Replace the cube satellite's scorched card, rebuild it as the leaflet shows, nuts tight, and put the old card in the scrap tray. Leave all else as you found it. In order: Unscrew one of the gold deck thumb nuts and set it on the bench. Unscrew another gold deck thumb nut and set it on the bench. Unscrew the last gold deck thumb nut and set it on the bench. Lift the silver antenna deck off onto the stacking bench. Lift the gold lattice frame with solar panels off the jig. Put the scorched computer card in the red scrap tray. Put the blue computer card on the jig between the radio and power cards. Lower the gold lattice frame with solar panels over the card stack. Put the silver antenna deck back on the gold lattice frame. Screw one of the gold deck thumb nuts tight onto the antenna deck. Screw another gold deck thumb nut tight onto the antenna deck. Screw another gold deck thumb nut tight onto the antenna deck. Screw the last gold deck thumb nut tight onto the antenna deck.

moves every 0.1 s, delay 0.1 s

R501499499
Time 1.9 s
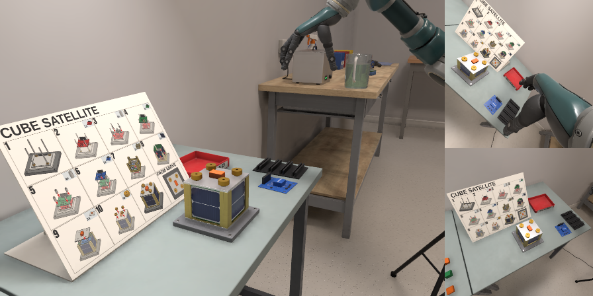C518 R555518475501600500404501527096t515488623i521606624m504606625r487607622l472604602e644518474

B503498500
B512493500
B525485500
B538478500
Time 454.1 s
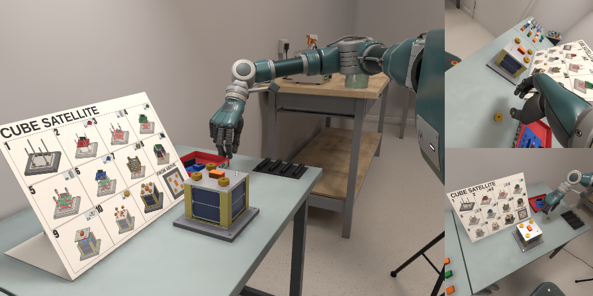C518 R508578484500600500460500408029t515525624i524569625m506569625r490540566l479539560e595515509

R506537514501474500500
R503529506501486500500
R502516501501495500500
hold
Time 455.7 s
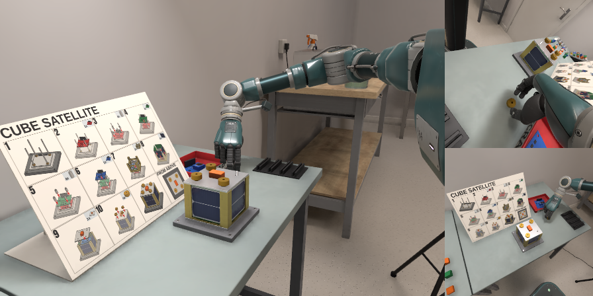C518 R510592490500600500490500401029t515525624i524569625m506569625r490540566l479539560e586521507

R500516497t500505500i500496500m500495500
R500514497t500505500i500496500
R500508498t500505500i500496500m500495500e495500499
Rt500504500i500496500m500495500e498499499
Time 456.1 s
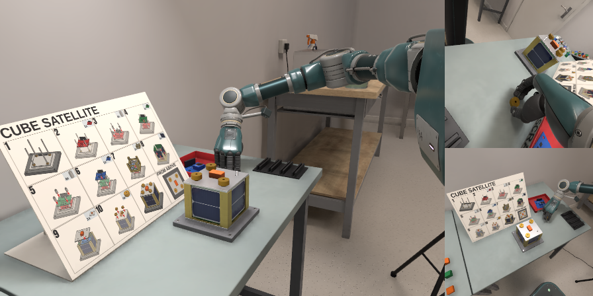C518 R510598489500600500490500401022t515529624i524566625m506565625r490540566l479539560e585523506

Rt500500499i500498500m500498500
R501498498500499500500t500505498i499498499m500499499r500500499l500500499
R501491497500497500500t501512497i499496499m500497498r500500497l500500498
R501481494500493500500t501515496i499495498m500495497l501500497
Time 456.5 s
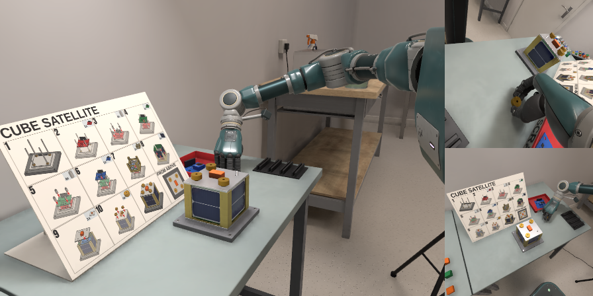C518 R510599489500600500490500400019t515529624i524564625m506563625r490540566l479539559e584522506

R501472483500482500500t501513496i499494498r500500497
R500468470500468500500i499492498m500493498r500500497l501501497e479489494
R500467460500457500500m500493498r500500497e468488490
R500467456501451500500r500500497l500500498e462487486
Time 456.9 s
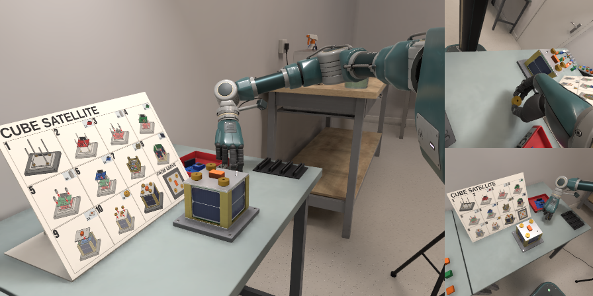C518 R510589483500600500514500401016t515532624i524564625m506563625r490540562l479539556e580520506

R501468456501448500500r500500497l500500498e461487483
R502470457500447499500e459488480
R502472458500448499500t501513497r500501498l500501498e461488478
R501473457501448499500e460481474
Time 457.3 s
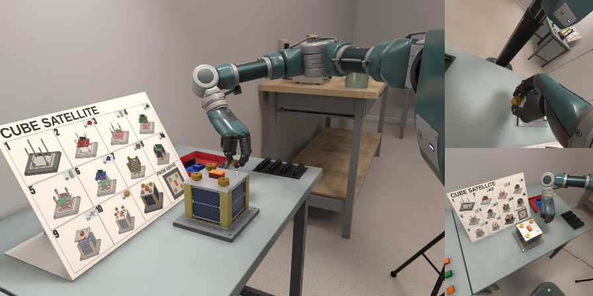C518 R510577466499600500575501434016t515532624i524563625m506562625r490540558l479540553e565514500

R501473454501448500500e462466470
R501475453501450500500t502513496r499501499l500501499e464460466
R502483456500458499500e470467467
R502494463500468499500e476484473
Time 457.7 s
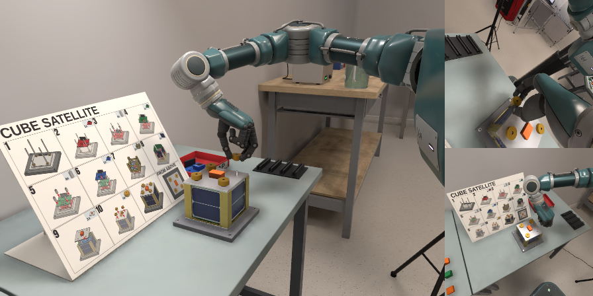C518 R509566449499600500600501500016t515532624i524563625m506562625r490541557l478541552e550502488

R501506477500479499500r500502499e484496482
R501512489500488500500e491503491
R501510497500495500500e496505497
R501504498
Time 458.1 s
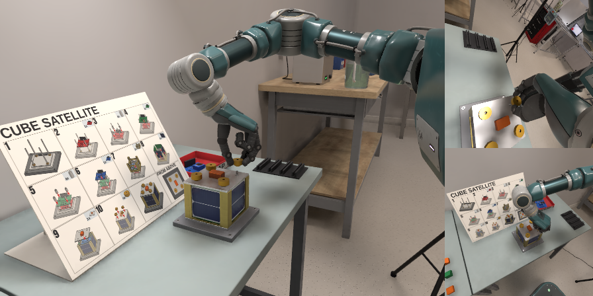C518 R510567439500600500594500533016t515532624i524563625m506562625r490543556l478541551e543498480

hold
hold
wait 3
R500499499
R499500500
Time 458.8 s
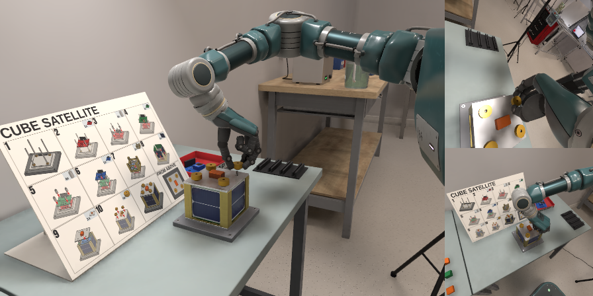C518 R510568438500600500594500535016t515532624i524563625m506562625r490543556l478541551e543499480

R498501500
R499503499
R500504499
R501505499
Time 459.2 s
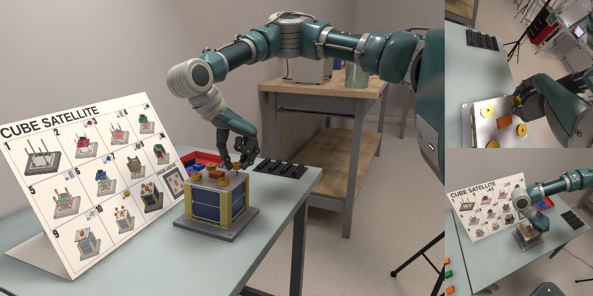C518 R509569439500600500594500535016t515532624i524563625m506562625r490543556l478541551e542500480

R501505499
R501506499
hold
hold
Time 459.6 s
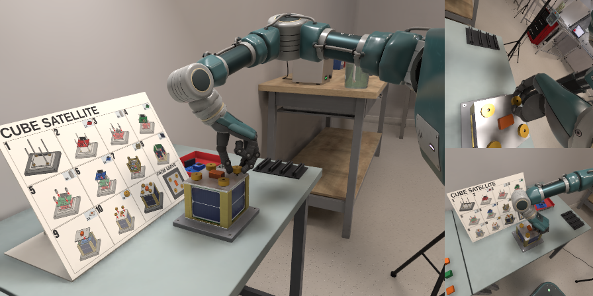C518 R509571439500600500594500535016t515532624i524563625m506562625r490543556l478541551e542501480

R500500499500513501500
R500500499500528501500
R500500500500540500500e511505513
R500500500499546500500
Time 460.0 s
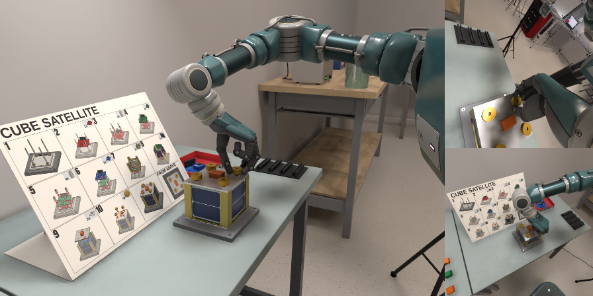C518 R509572439500600500598500518016t515532624i525563625m506563625r490543556l478541551e543502481

R501500500500549500500e521503521
R501500500499550500500
R501499499500550500500e530502525
R501500499499550500500
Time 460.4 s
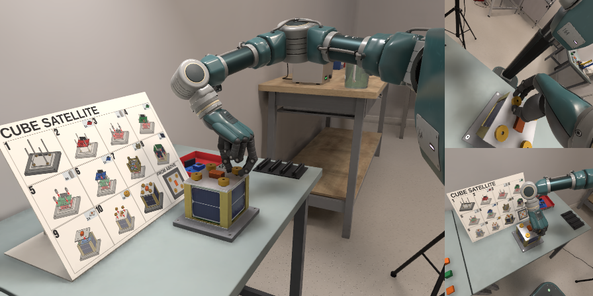C518 R509572439500600500589500454016t515532624i525563625m506563625r490543556l478541551e551504489

R501500499499549500500e537499525
R502500500499549501500
R502499500500549501500
R502499500500549500500e541497519
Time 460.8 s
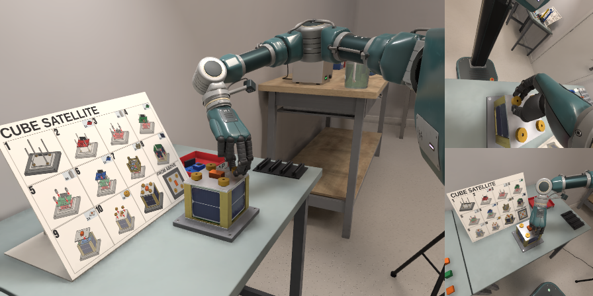C518 R509572439500600500539500408016t515532624i525563625m506562625r490543556l478541551e565504498

R501500499499545500500
R501499499499536501500t502509497i498494498m500495498
R501499499500509501500t501503499i499498499m500498499e509498503
R501499499501480500500t500499500i500501500m500501500
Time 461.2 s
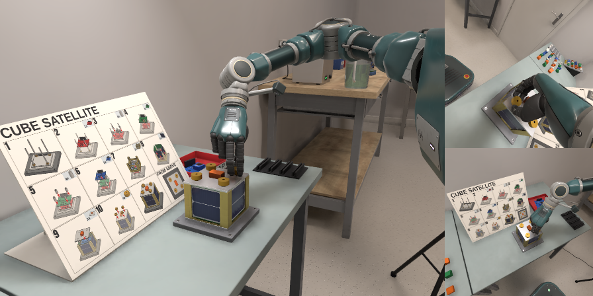C518 R510572439500600500479500402016t515532624i524563625m506563625r490543556l478541551e579503504

R500498498501457500500t500499500m500501500e468503488
R501498498500446500500t499498500i500501500m500502500
R501497498500442500500t500498500i500502500m500502500e453502476
R501498498501441500500t500498500
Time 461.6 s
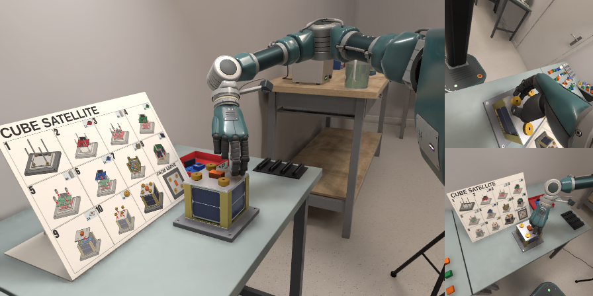C518 R509571439500600500525500403020t515530624i525565625m506565626r490543556l478541551e569503500

R500498497501441500500i500501500e456498470
R501499498501441500500r500499502l500499502
R501499498501441500500t500499500r500498506l501498505e467495471
R501500499501442500500r500498506
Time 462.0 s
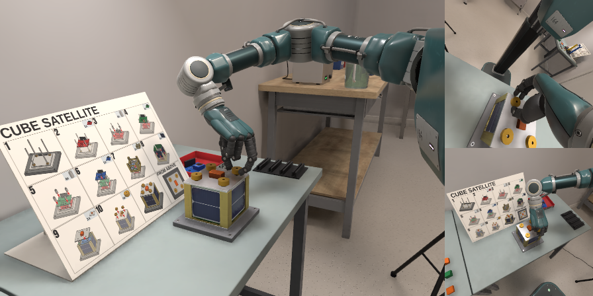C518 R509571439500600499588500452023t515528624i525567625m506566625r490543556l478541552e552503490

R500500498502449500500l500499503
R501501499502459500500t500502500i499497500m501497500r500499505l500500504e486495484
R501501499501472500500t500504500i499494500m501495500
R501501499501486500500m500495500r500500503
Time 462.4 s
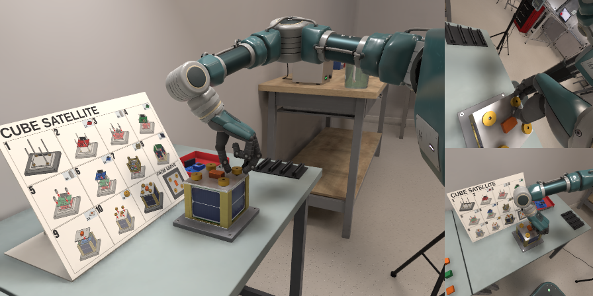C518 R509571439500600499598500520023t515528624i524566625m506566625r490540563l478539557e543502481

R501502499500506500500t500501500i500499500m500499500
R500501499500524501500t501507498i500498499m500498498r500501499l500500499
R500501500500539500500t501513496i499495498m500495497r500500497l501500497e511505513
R501500500500546500500t502514496i499494498m499493497
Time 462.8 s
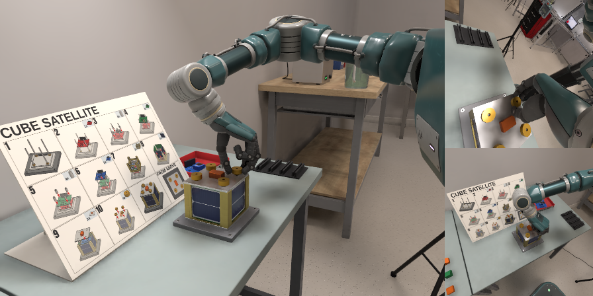C518 R509571439500600500598500518019t515529624i524563626m506564626r490540566l478539559e543502482

R501499499500549500500i499494498m499492497r500500497l501501497e520503520
R501500499500550500500r500500497
R501500499500550500500t502511497i499495499m500493498r500500497l500500498
R501500499499549500500t501510498i499496499m500494498r500500497l500500498e533502525
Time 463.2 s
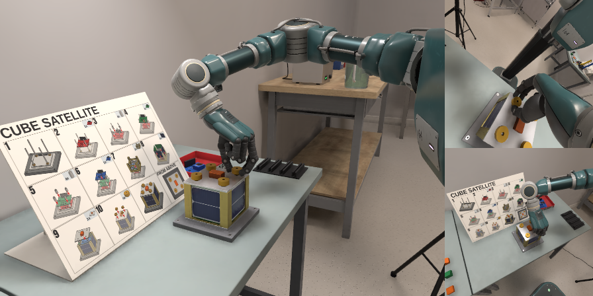C518 R510572439500600500589500454017t515531624i524562625m506563625r490540562l479540555e551503489

R501500500499549500500t501511497i499495499m500493498l500500498
R500500500500549501500t502513496r500501497l500501498
R500500500500549501500i499494498m500492497l500501498e540498521
R501500500500548501500
